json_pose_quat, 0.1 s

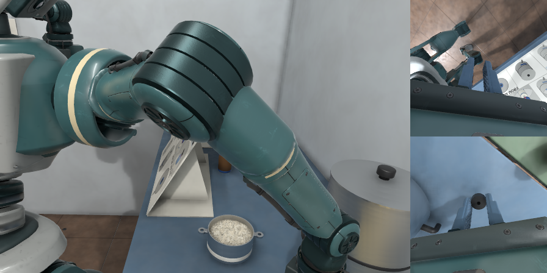R -2 -621 48, 2 0 -100, -92 40 -2, 26. L 281 109 321, -1 0 -100, 80 -59 -1, 18. Base. Camera -376 -547 521, 88 29 -38, 33 -94 5
{"right": {"position": [-0.002, -0.621, 0.048], "rotation": [0.006, -0.549, 0.836, -0.005], "gripper": 0.026}, "left": {"position": [0.281, 0.109, 0.321], "rotation": [0.003, -0.893, -0.450, 0.002], "gripper": 0.018}, "base": [0.000, 0.000, 0.000]}

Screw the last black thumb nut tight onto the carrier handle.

{"right": {"position": [0.010, -0.610, 0.095], "rotation": [0.006, -0.596, 0.803, -0.005], "gripper": 0.014}, "left": {"position": [0.281, 0.110, 0.321]}}
